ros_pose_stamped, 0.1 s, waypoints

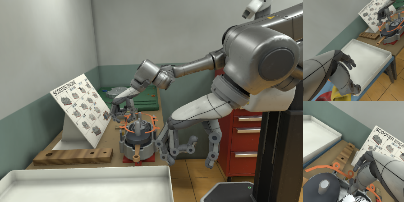R 657 167 907, 0 11 -99, 100 -1 -1, 13, tips 16 30 122, 18 72 124, 7 47 80, -11 43 71. L 459 599 1002, 0 0 -100, -97 25 0, 58, tips 13 -14 134, 26 -88 135, 7 -88 135, -11 -44 71. Base. Camera 527 974 1243, 1 -96 -30, -100 0 -4
right_pose: {position: {x: 0.6566, y: 0.1666, z: 0.9068}, orientation: {x: -0.708, y: -0.704, z: -0.038, w: 0.041}}
right_gripper: {position: 0.0131}
right_thumb: {thumb_x: 0.0163, thumb_y: 0.0300, thumb_z: 0.1225}
right_index: {index_x: 0.0176, index_y: 0.0720, index_z: 0.1239}
right_middle: {middle_x: 0.0070, middle_y: 0.0465, middle_z: 0.0798}
right_ring: {ring_x: -0.0106, ring_y: 0.0435, ring_z: 0.0712}
left_pose: {position: {x: 0.4587, y: 0.5988, z: 1.0024}, orientation: {x: 0.611, y: -0.792, z: 0.000, w: 0.000}}
left_gripper: {position: 0.0582}
left_thumb: {thumb_x: 0.0126, thumb_y: -0.0136, thumb_z: 0.1336}
left_index: {index_x: 0.0261, index_y: -0.0879, index_z: 0.1355}
left_middle: {middle_x: 0.0073, middle_y: -0.0883, middle_z: 0.1353}
left_ring: {ring_x: -0.0106, ring_y: -0.0437, ring_z: 0.0712}
base: {forward: 0.0000, left: 0.0000, turn_left: 0.000}

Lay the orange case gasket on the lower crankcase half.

right_pose: {position: {x: 0.6547, y: 0.1754, z: 0.9062}, orientation: {x: -0.695, y: -0.716, z: -0.041, w: 0.042}}
right_gripper: {position: 0.0124}
right_thumb: {thumb_x: 0.0166, thumb_y: 0.0306, thumb_z: 0.1226}
right_index: {index_x: 0.0173, index_y: 0.0723, index_z: 0.1238}
right_middle: {middle_x: 0.0070, middle_y: 0.0461, middle_z: 0.0793}
right_ring: {ring_x: -0.0106, ring_y: 0.0435, ring_z: 0.0710}
left_pose: {position: {x: 0.4586, y: 0.5991, z: 1.0023}, orientation: {x: 0.608, y: -0.794, z: 0.001, w: 0.002}}
left_gripper: {position: 0.0587}
left_thumb: {thumb_x: 0.0127, thumb_y: -0.0133, thumb_z: 0.1334}
left_index: {index_x: 0.0261, index_y: -0.0881, index_z: 0.1355}
left_middle: {middle_x: 0.0072, middle_y: -0.0898, middle_z: 0.1352}
left_ring: {ring_x: -0.0105, ring_y: -0.0437, ring_z: 0.0713}
base: {forward: 0.0001, left: -0.0002, turn_left: 0.000}
